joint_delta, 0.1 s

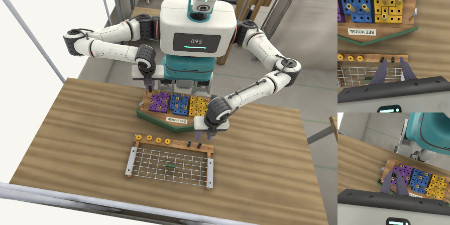R joints 104 54 -86 128 -61 101 73, 275 -203 170, -25 -1 -97, -7 100 1, 15. L joints 101 17 -100 80 103 -86 -114, 503 56 112, -1 0 -100, -7 100 0, 44. Torso joints 328. Base. Camera 826 -118 878, -50 1 -87, -4 100 4

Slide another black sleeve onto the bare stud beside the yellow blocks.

R501568507570517505504485 L481479479463487529482500 B500500500
